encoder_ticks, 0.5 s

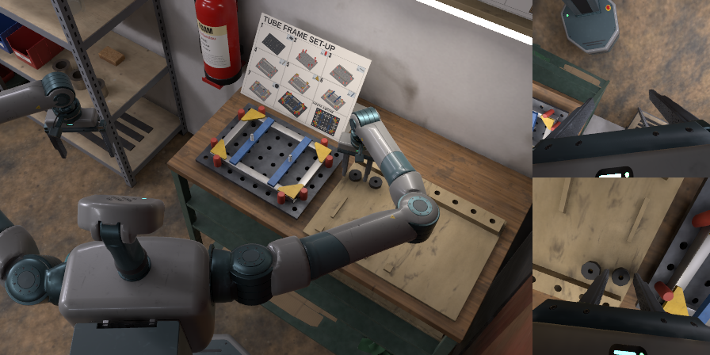R joints 72 72 -76 91 -96 87 -140, 560 -558 39, 0 0 -100, 36 93 0, 57. L joints 115 47 -102 116 -72 89 -114, 525 236 237, 0 0 -100, 0 100 0, 128. Torso joints 710. Base. Camera -451 -288 1510, 57 1 -82, -2 -100 -2
2866,2864,1185,3088,958,3038,459,57,3359,2587,890,3363,1231,3062,755,128,710,0,0,2048

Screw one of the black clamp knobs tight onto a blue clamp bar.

2861,2864,1184,3085,957,3032,457,0,3359,2587,890,3363,1231,3062,755,128,710,0,0,2048
